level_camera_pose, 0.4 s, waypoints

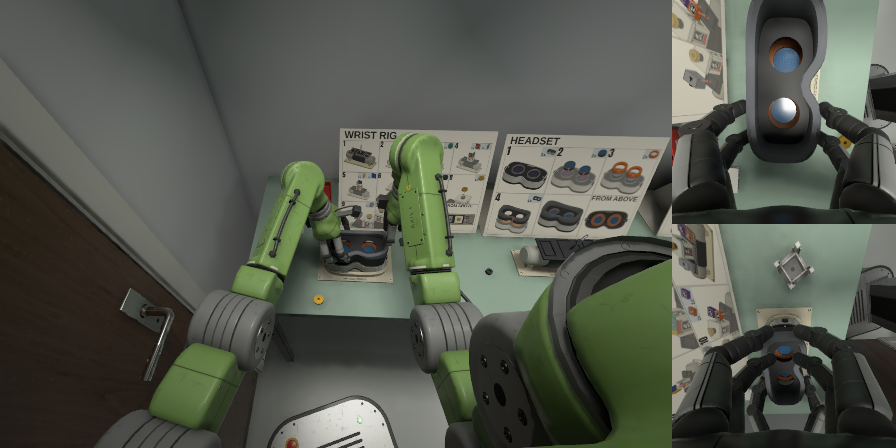R 144 633 424, 0 100 0, -4 0 -100, 20, tips 18 -18 146, 18 18 146, -18 18 146, -18 -17 146. L 10 694 430, 32 95 -1, -2 0 -100, 75, tips 19 45 146, 18 -46 146, -18 -42 146, -18 41 146. Base. Head -17 54. Camera 786, 0 81 58, 100 0 0
R536658356500600500496500400020t500500500i500500500m500500500r500500500 L503673357532595499498500400075t500500500i500500500m500500500r500500500 B500500500 E500500

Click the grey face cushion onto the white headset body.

R529665356500600500493500400020 L503676358533594499495501400060t499468492i502551484m502549482r502449482
